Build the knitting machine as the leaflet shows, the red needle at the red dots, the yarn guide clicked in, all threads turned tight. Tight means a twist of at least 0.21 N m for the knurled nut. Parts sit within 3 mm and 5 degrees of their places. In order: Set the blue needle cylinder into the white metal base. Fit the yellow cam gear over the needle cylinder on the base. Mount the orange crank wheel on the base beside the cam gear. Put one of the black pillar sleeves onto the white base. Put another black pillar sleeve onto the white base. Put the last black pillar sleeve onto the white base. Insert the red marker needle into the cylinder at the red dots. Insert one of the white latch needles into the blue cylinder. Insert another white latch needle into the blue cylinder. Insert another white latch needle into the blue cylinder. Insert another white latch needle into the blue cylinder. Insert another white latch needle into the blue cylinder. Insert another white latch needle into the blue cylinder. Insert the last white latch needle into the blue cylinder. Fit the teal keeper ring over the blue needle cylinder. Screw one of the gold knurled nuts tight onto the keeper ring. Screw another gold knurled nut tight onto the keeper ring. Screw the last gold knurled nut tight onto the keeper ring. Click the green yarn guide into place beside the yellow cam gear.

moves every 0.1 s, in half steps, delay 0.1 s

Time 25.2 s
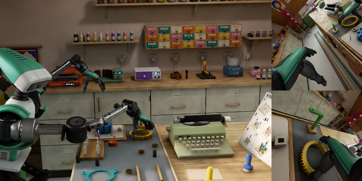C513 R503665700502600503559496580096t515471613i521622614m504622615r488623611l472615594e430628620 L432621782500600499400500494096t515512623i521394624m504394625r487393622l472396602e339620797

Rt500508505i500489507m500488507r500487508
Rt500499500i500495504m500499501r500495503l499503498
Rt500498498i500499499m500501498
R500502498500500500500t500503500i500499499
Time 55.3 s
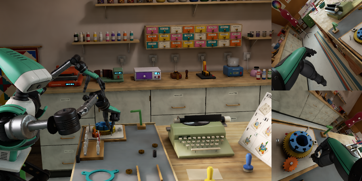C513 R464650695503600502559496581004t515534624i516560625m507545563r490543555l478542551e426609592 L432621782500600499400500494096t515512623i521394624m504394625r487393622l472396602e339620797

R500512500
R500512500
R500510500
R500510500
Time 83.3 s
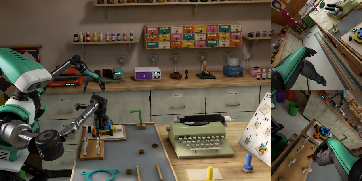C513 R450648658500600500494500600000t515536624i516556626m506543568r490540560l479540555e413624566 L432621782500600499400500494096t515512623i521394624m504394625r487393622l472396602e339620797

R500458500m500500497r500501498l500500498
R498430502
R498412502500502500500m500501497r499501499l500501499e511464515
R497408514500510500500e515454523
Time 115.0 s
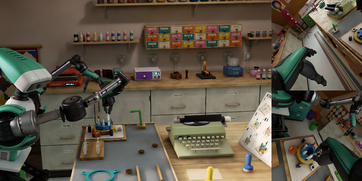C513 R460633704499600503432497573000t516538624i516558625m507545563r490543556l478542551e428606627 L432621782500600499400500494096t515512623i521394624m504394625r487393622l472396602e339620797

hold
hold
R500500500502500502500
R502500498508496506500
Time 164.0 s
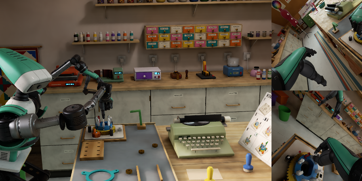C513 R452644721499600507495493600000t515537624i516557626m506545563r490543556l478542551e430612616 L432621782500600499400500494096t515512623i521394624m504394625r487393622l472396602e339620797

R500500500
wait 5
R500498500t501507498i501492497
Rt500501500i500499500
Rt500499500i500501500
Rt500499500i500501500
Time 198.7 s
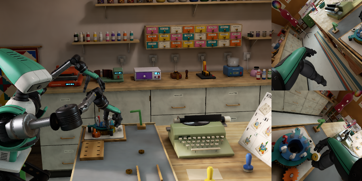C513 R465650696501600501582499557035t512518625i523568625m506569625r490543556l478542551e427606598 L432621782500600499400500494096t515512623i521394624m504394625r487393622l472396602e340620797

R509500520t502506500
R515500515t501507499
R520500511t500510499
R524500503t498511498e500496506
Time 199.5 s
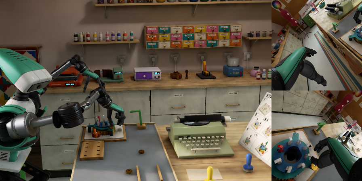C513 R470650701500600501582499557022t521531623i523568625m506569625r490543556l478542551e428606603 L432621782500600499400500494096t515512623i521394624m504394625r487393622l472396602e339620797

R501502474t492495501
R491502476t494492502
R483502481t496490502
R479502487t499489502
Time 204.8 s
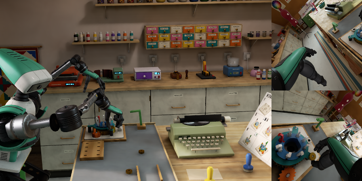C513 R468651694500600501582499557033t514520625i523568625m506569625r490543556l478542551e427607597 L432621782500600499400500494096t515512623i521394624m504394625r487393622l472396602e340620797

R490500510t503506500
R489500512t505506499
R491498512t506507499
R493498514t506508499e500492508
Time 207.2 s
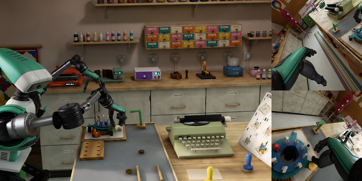C513 R472650700500600501582499557020t518533623i523568625m506569625r490543556l478542551e428607603 L432622782500600499400500494096t515512623i521394624m504394625r487393622l472396602e339620797

R499504476t486483501
R493504484t492484501
R490500490t503496501
R490500494t509504501i500501500r500498502l500499501
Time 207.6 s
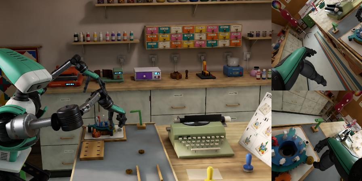C513 R471651695500600501583499556036t504518624i523568625m506569625r490543556l478542551e428607599 L432621781500600499400500494096t515512623i521394624m504394625r487393622l472396602e340620797

R490500496t509506500r500498506l501497503
R490500496t506505500r500499505l501498505
R488498497t506504500r500500503l501499504
R486498499t507503500r500500502l500500503
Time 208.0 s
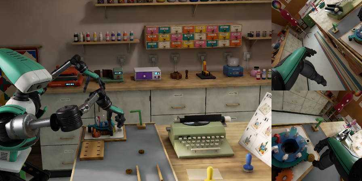C513 R469651694500600501582499557031t511523624i523569625m506569625r490541561l479540555e427607597 L432621782500600499400500494096t515512623i521394624m504394625r487393622l472396602e339620797

R486498503r500500502
R486498507t507502500r500500502
R485498511t508501500
R483498513t509500500e500490508
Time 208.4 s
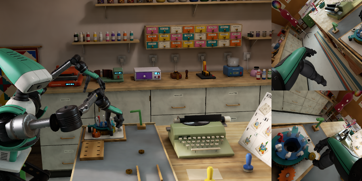C513 R468651694501600500582499557028t510526624i523569625m506569625r490541563l478540557e427607597 L432621781500600499400500494096t515512623i521394624m504394625r487393622l472396602e339620797

R483498517t511500500
R485498519t513500501
R491498520t513503500
R497498518t508507499
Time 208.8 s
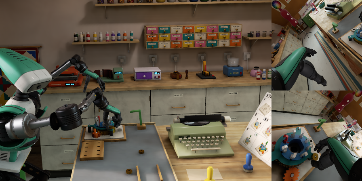C513 R465651697500600501582499557033t519521625i523569625m506569625r490541563l478540557e427606598 L432621781500600499400500494096t515512623i521394624m504394625r487393622l472396602e339620797

R501500514
R504500510t498503500
R504500508t493499500r500500501l501500501
R506498508r500500502
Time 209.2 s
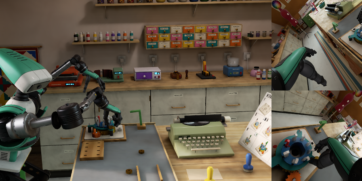C513 R465651700500600501582500557028t522526624i523569625m506569625r490541564l478540557e428606601 L432621782500600499400500494096t515512623i521394624m504394625r487393622l472396602e339620797

R508498508t493499500l500500501
R512500505t494500500l500500501
R514500503t494502500
R514500501t494505499
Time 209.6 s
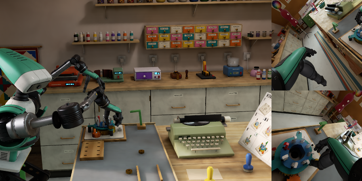C513 R466651701500600501582500557033t518520625i523569625m506569625r490541565l478539558e428606603 L432621782500600499400500494096t515512623i521394624m504394625r487393622l472396602e339620797

R516500499t493508499
R518500495t493510498
R520500493t492512498
R522500491t491515497
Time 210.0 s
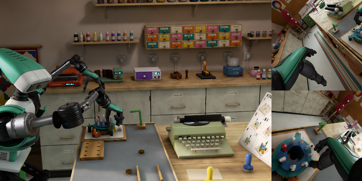C513 R468650702500600501582500557038t519516625i523569625m506569625r490541565l479539559e428606604 L432621782500600499400500494096t515512623i521394624m504394625r487393622l472396602e339620797

R523500487t490517497
R502502498500500500500t488519496
Rt486522496
Rt487521495
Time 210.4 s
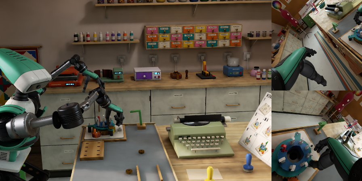C513 R467651702499600501583500556035t517519625i523569625m506569625r490541565l479539559e428607604 L432621782500600499400500494096t515512623i521394624m504394625r487393622l472396602e339620797

Rt489517496
Rt490507497
Rt497498500
R498498500t504488503i500502500m500502500
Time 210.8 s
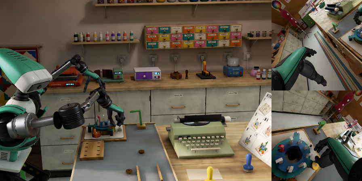C513 R469651701500600501583500556015t507539620i523569625m506569625r490541565l479539559e429607604 L432621782500600499400500494096t515512623i521394624m504394625r487393622l472396602e340620797

R500496506t506483504i500503500m500503500
R498492510t507481504l500500501
R498484506t506482503
R494478498500494500500t505484502
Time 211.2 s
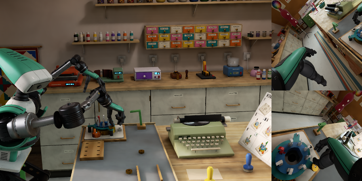C513 R469649703500600501582500557028t514528623i523572625m506572625r490541565l478539559e429606605 L432622782500600499400500494096t515512623i521394624m504394625r487393622l472396602e339620797

R487484483500466500500t502486501r500500501
R479494469500436500500t500491501
R478498461500420502500t498502500e494534444
R478498463500422502500t498507500e496532460
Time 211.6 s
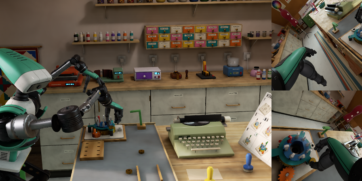C513 R466647699500600500561500579044t517513625i523572625m506572625r490541566l478539560e428609600 L432621782500600499400500494096t515512623i521394624m504394625r487393622l472396602e339620797

R487498477502450500500t498508499e497522476
hold
hold
hold
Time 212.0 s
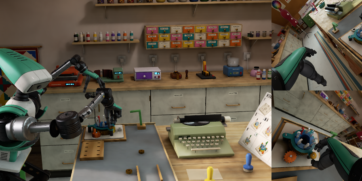C513 R464647695500600501535499594035t515521624i523572625m506572625r490541566l478539560e428613594 L432621782500600499400500494096t515512623i521394624m504394625r487393622l472396602e339620797

hold
hold
R498500500
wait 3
R500500498
R500500496
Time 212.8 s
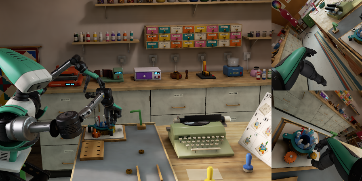C513 R464647695500600501535500594035t515522624i523572625m506572625r490541566l478539560e428613594 L432621782500600499400500494096t515512623i521394624m504394625r487393622l472396602e339620797

R500508496
R500514498
R500516500
R500514500
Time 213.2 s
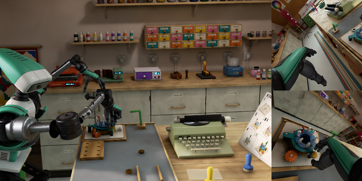C513 R464648694500600501535500594035t515522624i523572625m506572625r490541566l478539560e427614593 L432621782500600499400500494096t515512623i521394624m504394625r487393622l472396602e339620797

hold
R498502500
Rt500501500i500498500m500498500
Rt500507500i500493500m500492500
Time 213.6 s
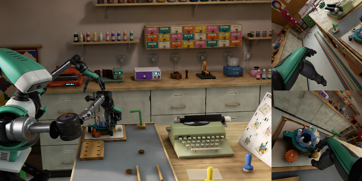C513 R464651694500600501535500594035t515522624i523572625m506572625r490541566l478539560e428615593 L432621782500600499400500494096t515512623i521394624m504394625r487393622l472396602e339620797

Rt500510500i500489500m500489500
Rt500502500i500498500m500499500
Rt501506498i500498499m500498498r500500499l501500499
R500500498t502519494i499493497m499492496r500500497l501500497
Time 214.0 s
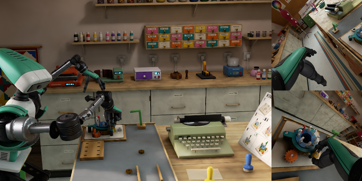C513 R464651694500600501535499594022t515528624i524565626m506566626r490541566l478539560e428615593 L432621782500600499400500494096t515512623i521394624m504394625r487393622l472396602e339620797

Rt503530488i498486495m499486494
Ri498486495m499486494r500500497l500500497
R500498500500502500500t503529488i498484495m500484494r500500497
R502498500500514500500r500500497l501500498
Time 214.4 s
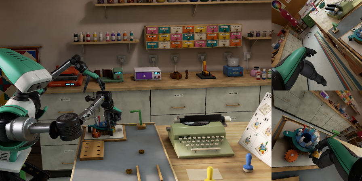C513 R464651694500600501535500594018t516531623i524564624m506565624r490540563l479540557e428615593 L432621782500600499400500494096t515512623i521394624m504394625r487393622l472396602e339620797

R502498500500528500500r500500497l501501498
R500498498500536498500t503530487m499484493r500500497l500501498
R500498498500538498500
R502498498500538500500r500501497l500500498
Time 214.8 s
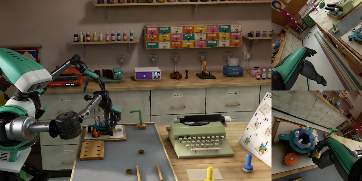C513 R464651694500600501547500588018t514531623i525563625m507565625r490540560l479540554e427613592 L432621782500600499400500494096t515512623i521394624m504394625r487393622l472396602e339620797

R502498498500536500500e498478506
R502498498500536500500
R502498498498538500500t510530487m499482492r499501499l500501499
R502498498498538500500
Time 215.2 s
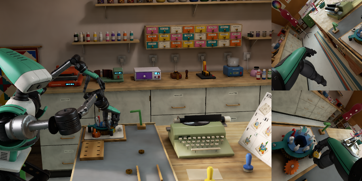C513 R463651695500600501571499570017t510531623i525562624m507566625r490541557l479540552e427609594 L432621782500600499400500494096t515512623i521394624m504394625r487393622l472396602e339620797

R502498498500538500500
R502498496500538500500
R502498496498538500500t513530487i496487495m498482492r500501499e501482522
R502498496498538500500
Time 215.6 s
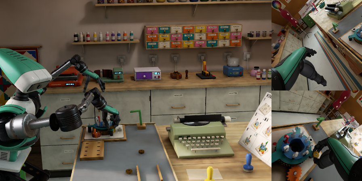C513 R463651695500600502587500549017t510532623i525561624m508566625r490542556l478541551e427607597 L432621782500600499400500494096t515512623i521394624m504394625r487393622l472396602e339620797

R502498496500538500500
R502498496500538500500
R502498496498538500500t514530487
R502498496498538500500e501486532
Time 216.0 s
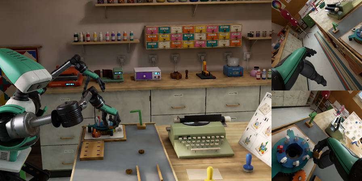C513 R463651695500600502596500527017t511532623i525562624m507565625r490543556l478541551e428604603 L432621782500600499400500494096t515512623i521394624m504394625r487393622l472396602e339620797

R502498496498540500500
R502498496500540500500
R502498496500538500500t513531486i496486495
R502498494498538500500e499492532
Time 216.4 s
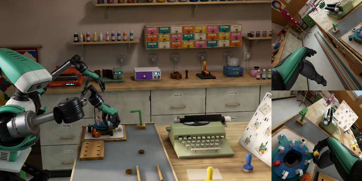C513 R463651695500600502600500497017t512531623i525561624m506565625r490543556l478541551e428602609 L432621782500600499400500494096t515512623i521394624m504394625r487393622l472396602e339620797

R500498494498536500500
R500498494498526500500t515531486
hold
Rt517531485
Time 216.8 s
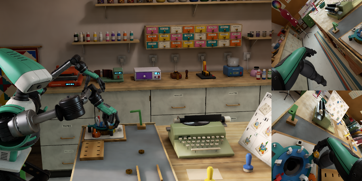C513 R463651696500600501597500476017t511531623i525561624m507566625r490543556l478541551e428601615 L432622782500600499400500494096t515512623i521394624m504394625r487393622l472396602e339620797

hold
hold
Rt518531485i495486494m499481491 Lr500502500
Li501500500m501500500r500520501l501508504
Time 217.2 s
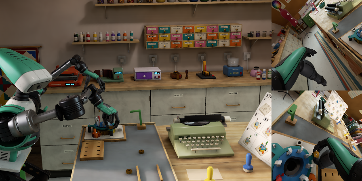C513 R463651696500600501597500475017t511531623i525561624m507566625r490543556l478541551e428601616 L432622782500600499400500494096t515512623i521394624m504394625r487393622l472396602e339620797

Li502500500r501552487l503537506
Li502500500m502500500r502561457l507561486
Lr502539448l506551460
Lr502512463l504524457
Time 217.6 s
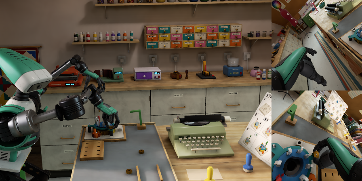C513 R463651696500600501597500475017t512531623i525561625m507565625r490543556l478541551e428601616 L432622782500600499400500494096t515512623i523395624m505394625r488435615l474423609e339620797

Lr501501489l500503472
Rt515533485m498486493 Lr500500498l500500492
R500500502500500502500t511525490i498487495m498490495 Lr500500498l501500498
R500498502500488502500t504509498i499495499m500497499 Ll500500498
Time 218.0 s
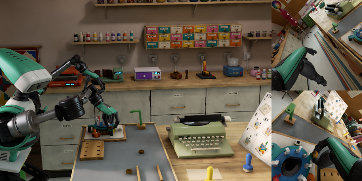C513 R463651694500600501597500474018t516530624i523564625m507562624r490543556l478541551e428601615 L432621781500600499400500494096t515512623i523394624m506394625r490460570l479461562e339620797

R500498502500474500500t500499500i500501500m501501500 L502498496t500497501i500506501m500503500r500500497
R500498502500468500500t500499500i500501500m501502500e499500472 L509496480500502500500t500492501i500511501m500508500
R500498502500468500500t500499500i500502500m501502500 L520494461500506500500t500488501i501514500m500512500
R498498500500470500500t500498500i500502500m501502500 L535502431500510500500t500488500i501512500m500512500
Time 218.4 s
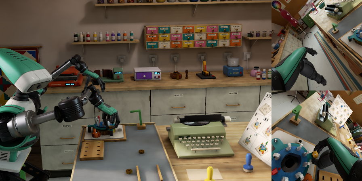C513 R464650694500600501600500490022t516527624i523566625m507564624r490543556l478541551e428601611 L433621780500600499400500494094t515509624i523401625m506398625r490460566l478461560e341620797

R498496500500472500500t500497499i500503500m500503500 L546514406500514500500t500488500i500512500m500512500
R500478500502482500500m500503500 L553520392500516500500t500488500i500513500m500512500
R498462492i500501500 L555520392500516500500t500486500i500512500m500512500
R494460454t500499500i500499500r500499501l500499501e488480459 L553522392500516500500t500488500i500505500m500512500
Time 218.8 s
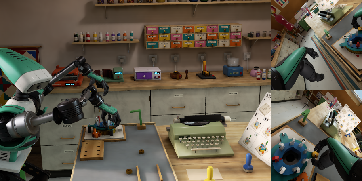C513 R464650695500600501600500508027t516525623i523568625m508567624r490543556l478541551e428602606 L441623765500600499400500502066t515495624i524416625m506412625r490460566l478461560e353618797

R488468413500504502500t500499501m499500501r500497503l501498503e479484421 L553520392500514498500t500491500i500504500m500505500
R485472389500506502500t499500501i501500500m499501501r500498506l501498505e470490405 L553518390500514498500t500498500m500505500
R483474383500506500500r500499504 L553520390498516498500t500502500i500501500m500501500e585490470
R483478385498506500500r500500503 L553522392498516498500t501489498i499506499m500507498r500499499l501499499
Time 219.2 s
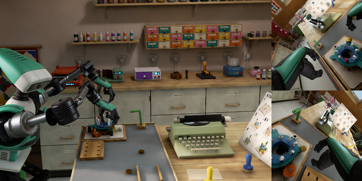C513 R462641679500600502600500507030t516524624i523568625m507569625r490540559l479539554e423599592 L454628739500600500401500515041t515481624i524426625m506424625r490460566l478461560e373617794

R483476385498506502500r500501504l500500502 L553518394500516498500t500498500i500501500m500501500r500499500l501500500
R483476385 L551520394500516500500t500490498i500505499m500505499r500500499l500500499
R483476385500504502500r500500502l500500502 L553520394500514498500t499504501i500498501m500498501r500500501l500500501
R483476385500506502500r500500502e429518421 L553520392500514498500
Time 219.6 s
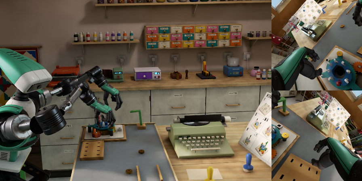C513 R458636654500600501600500504030t515524624i524569625m507569625r490541564l478539557e413601570 L465632716499600500404499527032t516476624i524429625m506428625r490460565l479461559e392616784

R483476385498506502500l501500502e423518427 L553520392498516498500
R483476385498506500500r500500501e421524434 L553520394498516498500i500499500e563498427
R485476387500506500500e418530442 L553522396500514498500e558496420
R485476387500504502500 L553518394500514498500e554496412
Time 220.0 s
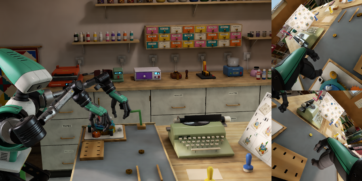C513 R455631629500600501600500499030t515524624i524569625m507569625r490541566l479539559e396606554 L477637692499600500407500538037t515479625i523427626m506427625r490460566l479461560e408616768

R483478387498504502500 L553520394498516498500e550502406
R485476387498506500500 L555520394498516498500e542502402
R485476387500506500500 L555520396500516498500e535502393
R485474387500506500500 L555518394500514498500e525502385
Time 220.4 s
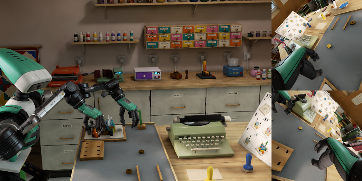C513 R452627608500600501600500496030t515524624i524569625m507569625r490541566l479539560e379613544 L487641672499600500412500547038t515479625i523427626m506427625r490460566l479461560e419616748

R483474385 L553520396498514498500e515502379
R483478387498504502500 L546538412498512498500e507508390
R487480393498506502500 L537552434498510496500e500506416
R490492419 L524558463e498508454
